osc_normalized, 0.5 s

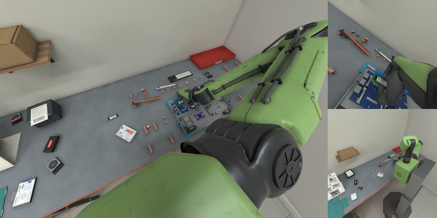R 379 -331 39, 4 1 -100, 99 -11 4, 13, tips 17 26 106, 17 65 108, 6 43 69, -10 41 62. Base. Camera 107 -37 602, 44 -27 -86, -53 -85 0

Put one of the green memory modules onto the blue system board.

[0.003, 0.002, -0.033, 0.000, 0.000, 0.000, 0.79, 0.000, 0.000, 0.000, 0.000, 0.000, 0.000, 0.000, 0.000, 0.000, 0.000, 0.000, 0.000, 0.000, 0.000, 0.000]
